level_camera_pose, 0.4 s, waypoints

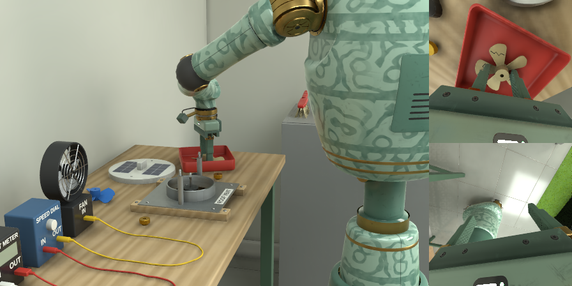R 602 554 1761, 0 100 0, 97 0 25, 110. L -30 516 1719, 0 100 0, -33 0 94, 42. Base. Camera 545, 0 27 96, 100 1 0
R650639690500600500597500525110 L492629680500600500467500594042 B500500500

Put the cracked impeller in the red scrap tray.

L491624678500600500467500594042
